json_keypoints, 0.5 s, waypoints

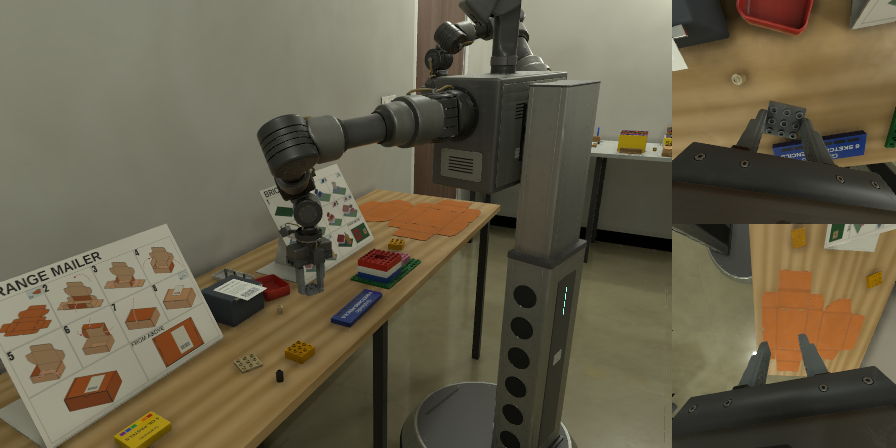R 418 -238 399, 0 0 -100, 86 51 0, 40. L 280 478 66, 0 0 -100, -14 -99 0, 47. Base. Camera -630 1228 633, 69 -64 -32, -69 -73 -3
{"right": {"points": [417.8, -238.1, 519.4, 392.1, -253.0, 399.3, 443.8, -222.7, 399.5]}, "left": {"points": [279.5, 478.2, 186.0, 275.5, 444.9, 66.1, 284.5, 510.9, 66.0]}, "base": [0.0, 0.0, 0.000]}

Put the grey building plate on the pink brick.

{"right": {"points": [419.3, -238.6, 518.8, 393.4, -253.4, 398.8, 445.2, -223.1, 398.8]}, "left": {"points": [348.9, 312.7, 212.6, 348.9, 283.7, 92.7, 347.9, 340.8, 92.5]}, "base": [0.1, 0.0, 0.000]}
